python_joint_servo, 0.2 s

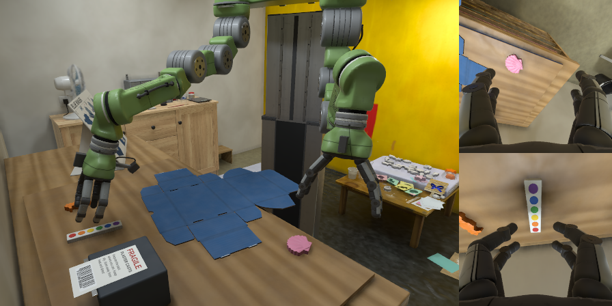R joints -5 57 17 10 8 -78 -29, 774 -189 82, 32 -19 -93, 50 87 0, 58, tips 18 -37 147, 18 37 147, -18 37 147, -18 -37 147. L joints 18 2 47 76 67 -152 -43, 539 331 140, 20 0 -98, 0 100 0, 126, tips 18 74 147, 18 -74 147, -18 -74 147, -18 74 147. Torso joints 765. Base. Camera 1116 430 442, -80 -50 -34, -53 85 -2
right.servo_j([-0.090, 0.998, 0.293, 0.167, 0.142, -1.355, -0.511])
right.gripper.move(0.058)
right.move_thumb(0.018, -0.037, 0.147)
right.move_index(0.018, 0.037, 0.147)
right.move_middle(-0.018, 0.037, 0.147)
right.move_ring(-0.018, -0.037, 0.147)
left.servo_j([0.318, 0.037, 0.821, 1.331, 1.176, -2.647, -0.750])
left.gripper.move(0.126)
left.move_thumb(0.018, 0.074, 0.147)
left.move_index(0.018, -0.074, 0.147)
left.move_middle(-0.018, -0.074, 0.147)
left.move_ring(-0.018, 0.074, 0.147)
torso.move(0.765)
base.move(0.000, 0.000, 0.000)

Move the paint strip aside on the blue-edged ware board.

right.servo_j([-0.081, 1.132, 0.103, 0.192, 0.129, -1.314, -0.532])
